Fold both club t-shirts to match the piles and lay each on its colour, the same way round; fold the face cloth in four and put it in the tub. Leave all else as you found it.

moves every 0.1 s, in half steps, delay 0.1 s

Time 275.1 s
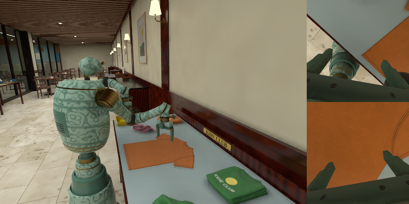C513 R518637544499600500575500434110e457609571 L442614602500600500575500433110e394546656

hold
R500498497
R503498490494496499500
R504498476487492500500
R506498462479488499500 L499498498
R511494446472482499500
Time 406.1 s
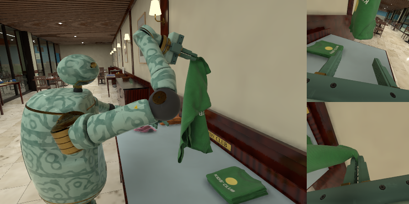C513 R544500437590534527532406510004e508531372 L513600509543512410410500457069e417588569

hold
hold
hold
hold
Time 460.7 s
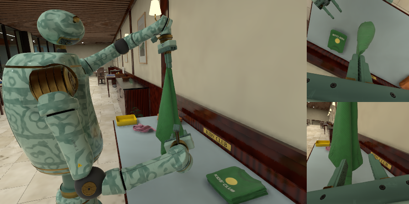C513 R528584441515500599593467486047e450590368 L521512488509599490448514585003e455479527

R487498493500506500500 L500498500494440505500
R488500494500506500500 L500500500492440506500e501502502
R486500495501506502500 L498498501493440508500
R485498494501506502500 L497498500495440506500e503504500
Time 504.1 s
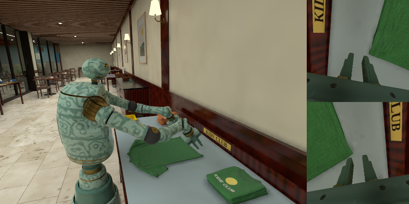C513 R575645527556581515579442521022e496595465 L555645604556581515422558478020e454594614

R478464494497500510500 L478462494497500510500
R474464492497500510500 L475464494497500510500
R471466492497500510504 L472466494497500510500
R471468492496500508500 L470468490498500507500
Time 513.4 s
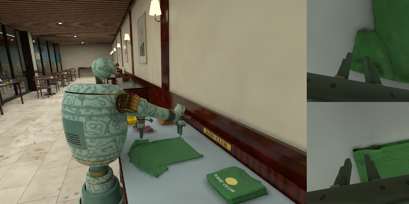C513 R552658603500600500533500405030e524593537 L473657593500600500488500401027e402605608

R501528494 L498528491
R500516497
L499504498
hold
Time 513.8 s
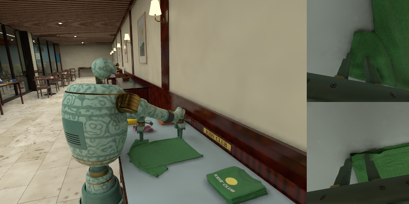C513 R553663603500600499532499405030e523594538 L473662591500600500487500401027e402608605

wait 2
R500500500 L499502498
R500504500 L499504498
R500504500 L500506500
R499504498 L500506500
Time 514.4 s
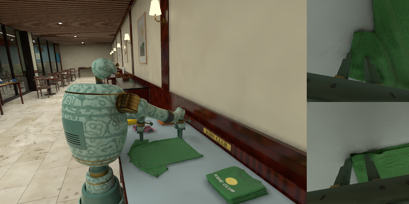C513 R553664603500600499532499405030e522594538 L473663591500600500487500401027e402608605

R499504498500500500497 L500504500
R500506500500500500496 L499504498
R498506501 L500506500
R498506501500500500503
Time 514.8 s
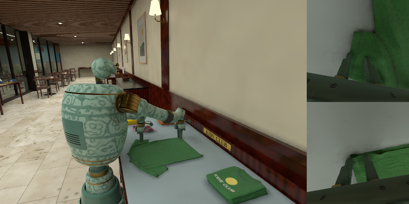C513 R553664603500600499532499405026e522595539 L473663591500600500487500401027e402608604

hold
L500504500
hold
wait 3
R500506497501500502494 L499504498500500500494
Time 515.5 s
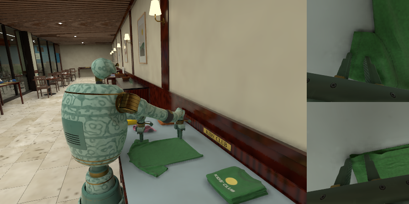C513 R553665603500600499532499405029e521594540 L473663591500600500487500401027e402608604

R501506494 L499504496
R501506494500500500495 L499506496500500500496
R502506493 L499504496
R502506493500500500495 L499504496500500500494
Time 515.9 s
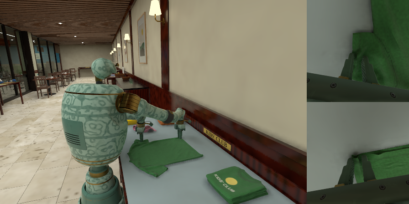C513 R553664602500600500532500405018e522595539 L473663591500600500487500401018e402608604

R501506492 L498506494
R501506492500500500496 L498506494500500500497
R501506492 L498504494
R502506493500500500497 L498504494498500501497
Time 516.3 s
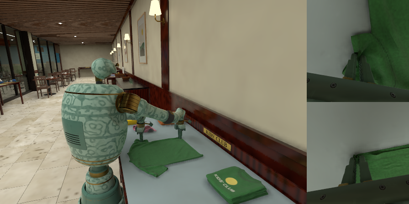C513 R553664601501600500532500405009e523595537 L473663590500600500487500401008e402609604

R502506493 L498506494
R501506492 L500506493
R501506492 L500504493500500500500
R502506493
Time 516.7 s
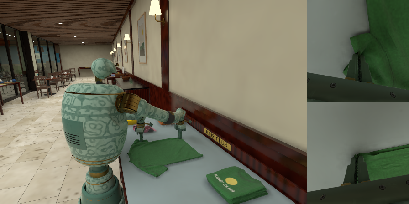C513 R553664600501600500532500405004e523596536 L473663589500600500487500401003e402609604

L499506498
hold
hold
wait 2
R499502496502500499500 L499494498500496500500
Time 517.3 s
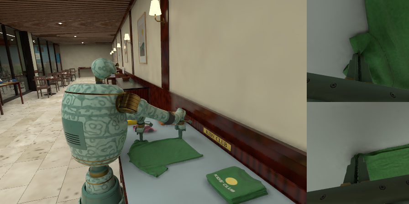C513 R554664600501600500532500405004e524596535 L473663589500600500487500401003e402609604

R499496496503500498500 L499484498501492502500
R501488494505500496500 L500472497504490502500
R502484496506500495500 L502464496504490502500
R500480497506500495500 L501460494504488502500
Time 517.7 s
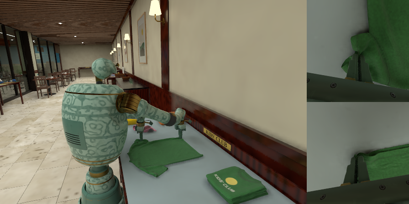C513 R554663599503600503532502405004e525597532 L473659588500600502492502400003e402608605

R501480494506500495500 L502460493504486502500
R501482492508498494500 L505458486506486501500
R503482490510498493500 L507456480506484501500
R503482488508500491500 L510458470506484501500
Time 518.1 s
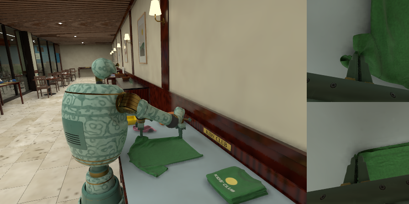C513 R554659598507599508533506406004e528598526 L474651586498600505502505400003e405603607

R505482486510500490500 L512460466506484501500
R503484485511498491500 L514462459506484501500
R505486484510498493500 L514466456506484501500
R505488481508500494500 L514472456506484501500
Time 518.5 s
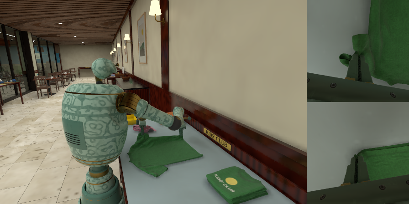C513 R555656595514598516534510407004e531599517 L476642579497600509514510401003e412596606

R505490484510500493500 L515478458506486501500
R505492484508498491500 L514482459506486501500
R505494484507498492500 L514486459506488501500
R503494485506498495500 L512490463504490499500
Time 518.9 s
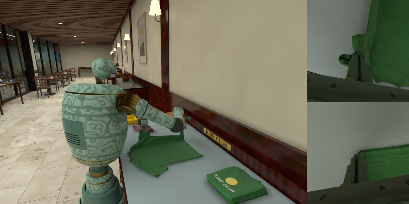C513 R556654592519596521536514408004e534599509 L479638570495599513525514404003e420590602

R503496488506498495500 L512492466504490499500e520492474
R503496488505500496500 L510494470503492498500
R501498489503500498500 L507496477502494499500
L505498486500496500500
